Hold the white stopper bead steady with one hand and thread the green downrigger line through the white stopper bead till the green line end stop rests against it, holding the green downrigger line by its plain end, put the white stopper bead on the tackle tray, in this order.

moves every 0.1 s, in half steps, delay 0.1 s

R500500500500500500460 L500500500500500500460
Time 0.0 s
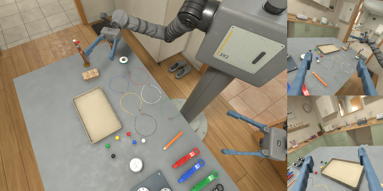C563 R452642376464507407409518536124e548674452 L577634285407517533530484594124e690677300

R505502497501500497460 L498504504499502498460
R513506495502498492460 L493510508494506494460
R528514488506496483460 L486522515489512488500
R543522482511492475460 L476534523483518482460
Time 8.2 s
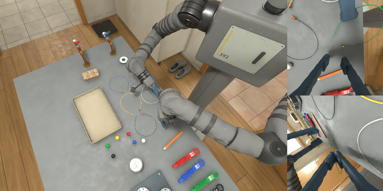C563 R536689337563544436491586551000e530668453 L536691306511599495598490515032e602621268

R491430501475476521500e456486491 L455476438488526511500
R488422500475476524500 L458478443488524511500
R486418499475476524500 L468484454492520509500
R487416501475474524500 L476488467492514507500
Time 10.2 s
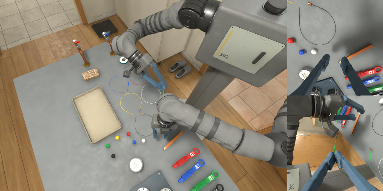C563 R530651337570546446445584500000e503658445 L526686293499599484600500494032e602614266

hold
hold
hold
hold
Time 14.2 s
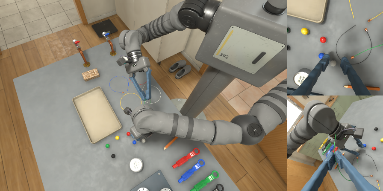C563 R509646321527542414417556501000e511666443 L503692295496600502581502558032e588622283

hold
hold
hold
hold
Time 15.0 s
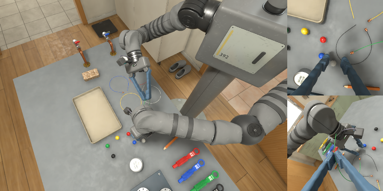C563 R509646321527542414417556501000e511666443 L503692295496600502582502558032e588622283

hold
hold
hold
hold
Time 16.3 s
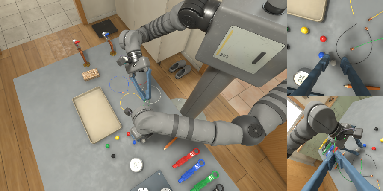C563 R509646321527542414417556501000e511666443 L504693294496600502582502558032e589623282

L514534476500502500500
L507534489500502500500
L502528496
L502522499
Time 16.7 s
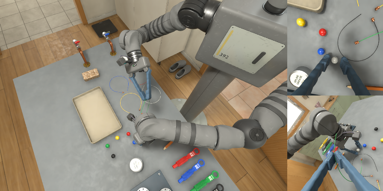C563 R509646321527542414417556501000e511666443 L506699290496600502582502557029e591626281

L500512500
hold
hold
L500502500500500500487
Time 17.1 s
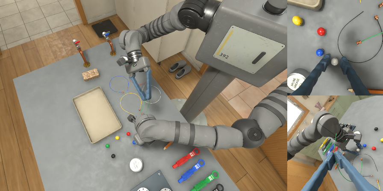C563 R509646321527542414417556501000e511666443 L507702290496600502582502557029e592627281

hold
hold
hold
hold
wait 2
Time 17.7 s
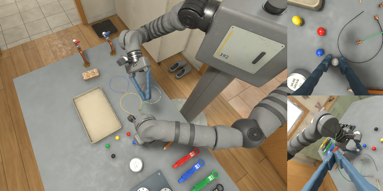C563 R509646321527542414417556501000e511666443 L507702290496600502582502557019e592627281

hold
R501498497 L500490500
R502496496 L500478500
R503494494500498500500 L499460498503496501500
R505492493502498499500 L501448497507490500500e505484485
R506490490 L503442494514480501500
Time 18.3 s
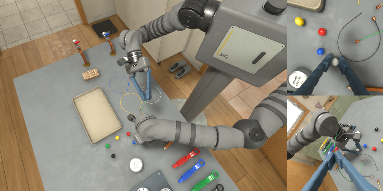C563 R509645320528542414417556501000e511666442 L506698290496600502582502557019e592625280

R507488489502498499500e479498480 L506446494521472500500
R509486488502498499500 L507448492525468499500
R509486488502498499500 L507450492528466500500
R509486488502498499500 L508450491528464500500
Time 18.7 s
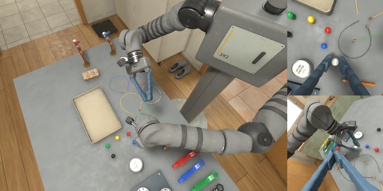C563 R511643318529543415418557500000e506665439 L507687288495599514571494570019e595623276

R509486488503496501500 L508452491526464501500
R507486489 L506452490526464501500
R507488489502498499500 L506452490528464500500
R507488489502498499500 L506450490528464500500
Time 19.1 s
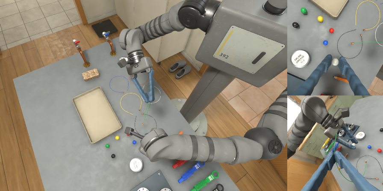C563 R512641316530544416417556500000e502663436 L509679287490596527555483581019e599623272

R509486488502498499500 L506450490528464500500
R509486488502498499500 L507450492526464501500
R509486488502498499500 L507452492526464501500
R507488489502496499500 L506452490528464500500e531526486
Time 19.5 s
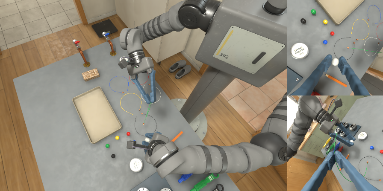C563 R514638314532545416418557500000e499661433 L510670285482590540536469588019e603624268

R507486489 L505450488528464500500
R507486489502498499500 L506450490528464500500
R509486488502498499500 L506450490526464501500
R509486488502498499500 L506450490526464501500
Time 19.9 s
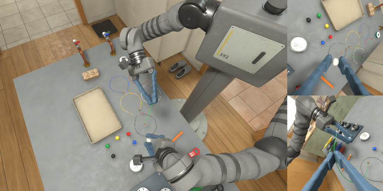C563 R515636312533546418418557499000e495660430 L511661283472582549516454587019e609628265

R507488489502498499500 L505450488527464503500
R507488489502498499500 L505450488529464502500
R507488489502498499500 L505450488528464500500
R508486486502496499500 L505450488528464500500
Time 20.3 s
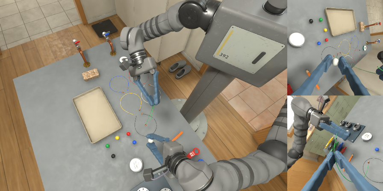C563 R517633310535547419419558499000e491657425 L512651281457572554495438578019e616634264

R509486488 L505450488526464501500e521538509
R509486488502498499500 L505452485526462501500
R507486489503498501500 L506450487528464500500
R507486489503498501500 L505450488529464502500
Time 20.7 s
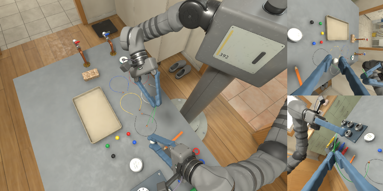C563 R518631307536547420419558498000e487655421 L513642279444563554478426564019e620641265

R507486489502498499500 L504450486527464503500
R509488488502498499500 L504450486526464501500
R507486489502498499500 L505450485526464501500
R506486487502496499500 L505452488528464500500
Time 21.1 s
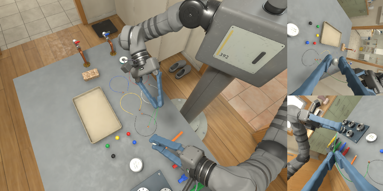C563 R520629305537548421419558498000e485653418 L513634276434555551467418546019e622645267

R507486489 L505456493527464503500e502536527
R509488488502498499500 L504464500526464501500e498542533
R509488488502498499500 L504474507526464501500
R507486489502498499500 L502484515526464501500
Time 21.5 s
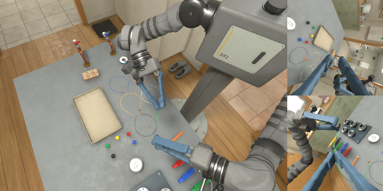C563 R521626303539549422419559497000e483651414 L514626275423547543460411523019e622651271

R506488490502498499500 L502492520524468502500e507544535
R507490492502498499500 L504496519519474501500e511532523
L503496512514482501500e511518512
R502496496
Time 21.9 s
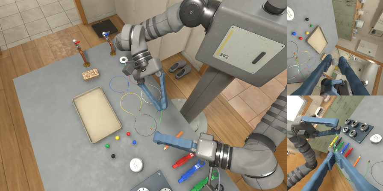C563 R522624301540550423420559497000e481649410 L515623278414540532458409501019e623659277

hold
hold
L501500502
hold
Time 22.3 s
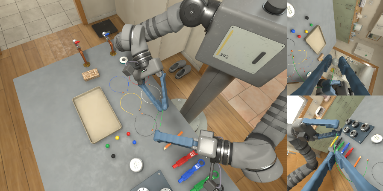C563 R523623301540550423420559497000e480649409 L515623278413539530458409496019e624660278

hold
hold
hold
hold
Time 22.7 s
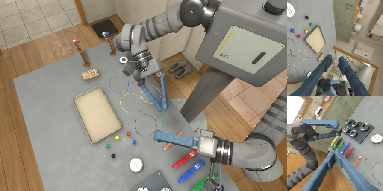C563 R522623301540550423420559496000e480649409 L515623279413539531458409497019e624660278

hold
hold
hold
hold
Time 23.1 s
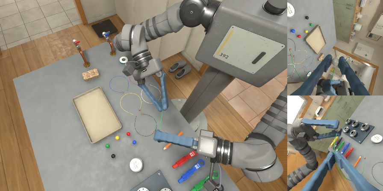C563 R523623301540550423420559496000e480649409 L515623279413539531458409497019e624660278

hold
hold
hold
hold
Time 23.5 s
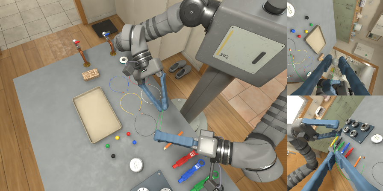C563 R523623301540550423420559496000e480649409 L515623279413539531458409497019e624660278

hold
hold
hold
hold
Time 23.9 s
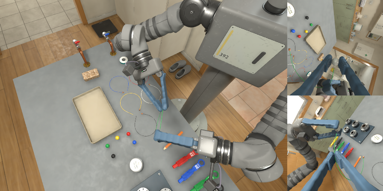C563 R522623301540550423420559496000e480649409 L515623279413539531458409497019e624660278

hold
R498502497
R499502494
R498502489
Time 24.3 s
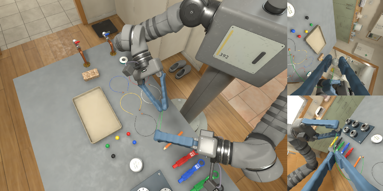C563 R522624300540550423420559497000e480649409 L515623279413539531458409497019e624660278

R498500489
hold
hold
hold
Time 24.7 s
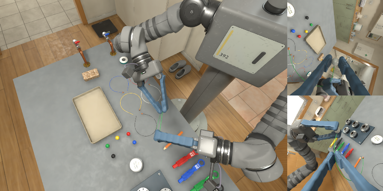C563 R522624299540550423420559496000e480649407 L515623279413539531458409497019e624660278

hold
hold
hold
hold
hold
